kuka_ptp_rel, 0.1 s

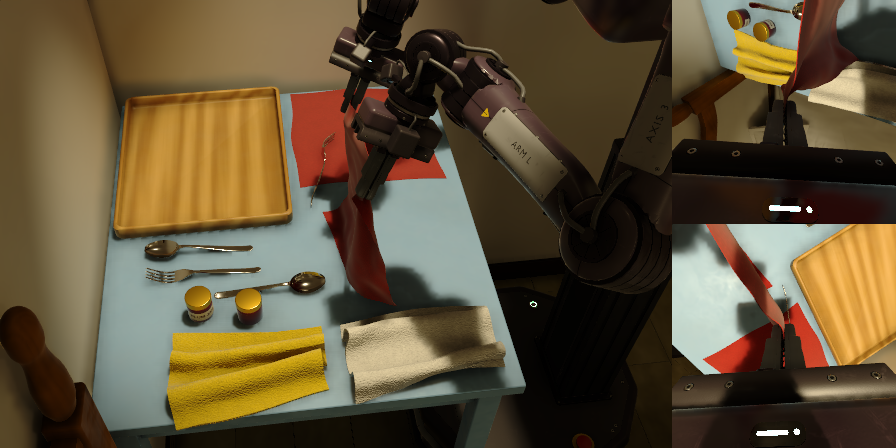R joints -10 9 -11 116 -53 -85 1, 407 -124 225, 30 3 -95, 87 -41 26, 2. L joints 30 36 -78 118 33 -101 -48, 415 112 271, 45 27 -85, -89 6 -45, 2. Torso joints 944. Base. Camera 548 839 1039, -8 -65 -75, -99 12 0

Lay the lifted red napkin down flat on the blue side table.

R: PTP_REL {A1 -0.94, A2 2.16, A3 -1.56, A4 -0.05, A5 0.62, A6 1.10, A7 0.91}
R: GRIP(2.9)
L: PTP_REL {A1 0.00, A2 0.84, A3 -2.24, A4 0.73, A5 -0.12, A6 0.85, A7 2.39}
L: GRIP(2.8)
